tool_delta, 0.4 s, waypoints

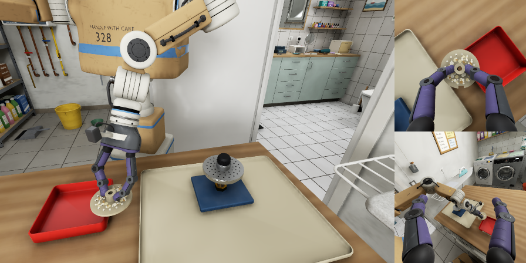R -333 -110 529, 80 20 -57, -60 31 -73, 126, tips 0 -74 146, 0 74 147. L -176 322 313, -17 87 -46, -94 0 35, 16, tips 0 15 146, 0 -17 146. Base. Camera 398, 1 47 88, 100 -3 0

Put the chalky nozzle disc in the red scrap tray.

R500500499500500500500 L515580514493500514485t500486495i500520492
